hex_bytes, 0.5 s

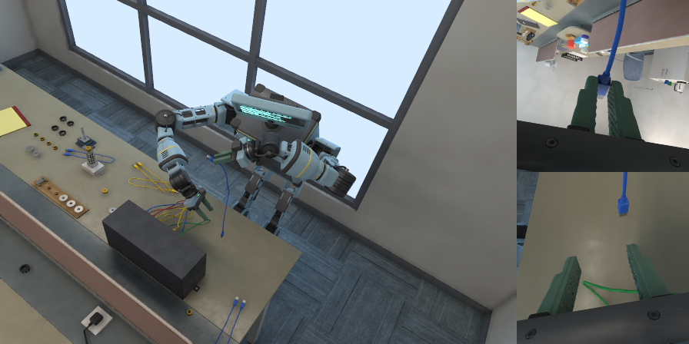R -56 1426 1062, 61 75 -24, -30 -6 -95, 50. L -25 1008 999, -86 50 6, -7 0 -100, 13. Base. Camera 1568, 9 72 68, 99 -12 0

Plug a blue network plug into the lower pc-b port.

8008008008008008008C3800800800800800800FFF800800800
